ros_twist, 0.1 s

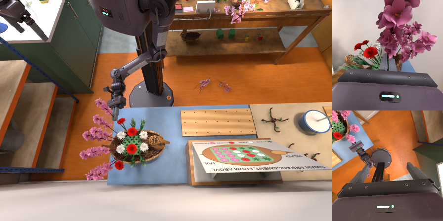R 402 -194 536, 0 0 -100, 0 -100 0, 110. L 519 110 172, 90 43 5, 39 -77 -50, 2. Base. Camera 659 493 960, -34 -16 -92, -39 92 -2

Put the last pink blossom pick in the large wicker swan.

right_twist: {linear: {x: 0.000, y: 0.000, z: 0.000}, angular: {x: 0.00, y: 0.00, z: 0.00}}
right_gripper: {position: 0.110}
left_twist: {linear: {x: 0.006, y: 0.009, z: -0.006}, angular: {x: 0.00, y: 0.00, z: 0.00}}
left_gripper: {position: 0.000}
cmd_vel: {linear: {x: 0.000, y: 0.000}, angular: {z: 0.00}}
